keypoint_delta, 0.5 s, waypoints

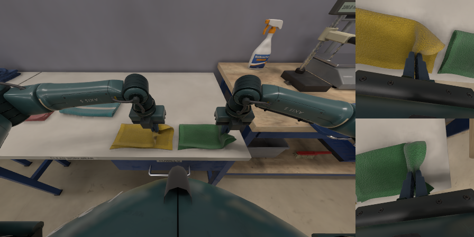R 192 373 300, 7 98 17, 100 -6 -5, 6. L -92 373 306, 7 98 17, 100 -6 -6, 4. Base. Head 0 46. Camera 1255, 0 72 70, 100 0 0

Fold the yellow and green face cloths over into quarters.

R433487502530500499538491497 L434487502528494498537499498 B500500500 E500500
